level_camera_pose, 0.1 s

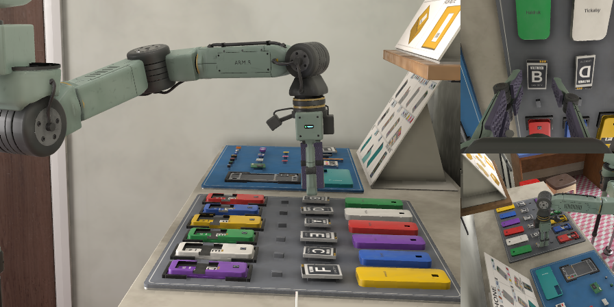R 166 318 1355, 7 100 -1, -15 0 -99, 47. Base. Camera 369, 0 19 98, 100 -1 0
R542579589507600499485500401047 B500500500

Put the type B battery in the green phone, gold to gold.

R543580589508600499485500401047
